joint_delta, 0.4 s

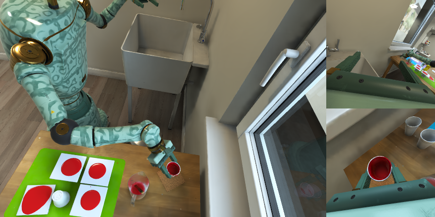R joints 72 47 -62 71 51 -71 -100, 712 -460 82, 61 -36 -71, -50 -87 1, 51. L joints 10 47 50 112 -93 87 -54, 453 435 353, 75 -65 -7, -64 -76 13, 110. Torso joints 232. Camera 613 -765 849, 2 63 -77, 99 11 12

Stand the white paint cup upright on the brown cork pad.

R470473487446448571497499
